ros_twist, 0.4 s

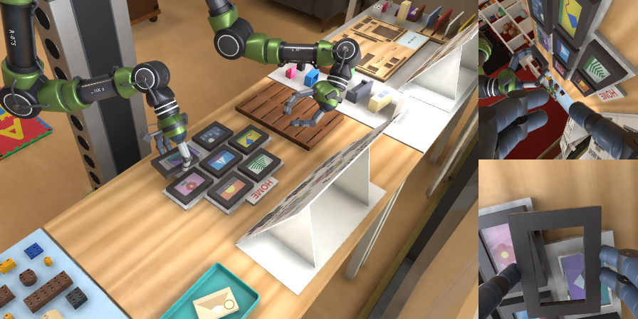R 341 -111 70, 0 -1 -100, -98 18 0, 70, tips 0 -42 145, 12 45 147, -12 45 147. L 523 178 133, -43 -83 -37, 70 -4 -72, 19, tips 0 19 145, 12 -18 147, -12 -17 147. Base. Camera 924 -625 839, -41 57 -71, 79 61 4

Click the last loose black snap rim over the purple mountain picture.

right_twist: {linear: {x: -0.035, y: 0.079, z: -0.011}, angular: {x: 0.00, y: -0.01, z: 0.20}}
right_gripper: {position: 0.055}
right_thumb: {thumb_x: 0.000, thumb_y: 0.000, thumb_z: 0.000}
right_index: {index_x: 0.000, index_y: 0.000, index_z: 0.000}
right_middle: {middle_x: 0.000, middle_y: 0.000, middle_z: 0.000}
left_twist: {linear: {x: 0.000, y: 0.000, z: 0.000}, angular: {x: 0.00, y: 0.00, z: 0.00}}
left_gripper: {position: 0.019}
left_thumb: {thumb_x: 0.000, thumb_y: 0.000, thumb_z: 0.000}
left_index: {index_x: 0.000, index_y: 0.000, index_z: 0.000}
left_middle: {middle_x: 0.000, middle_y: 0.000, middle_z: 0.000}
cmd_vel: {linear: {x: 0.000, y: 0.000}, angular: {z: 0.000}}
